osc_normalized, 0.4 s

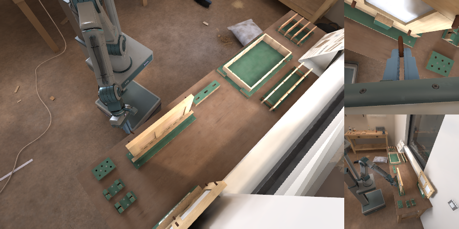R 459 -334 191, 41 -20 -89, 27 -91 32, 7. Base. Camera 755 -457 1041, -19 34 -92, 81 59 5

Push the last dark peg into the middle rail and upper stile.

[0.100, 0.272, 0.118, 0.236, -0.258, -0.286, 1.00, 0.000, 0.000, 0.000]
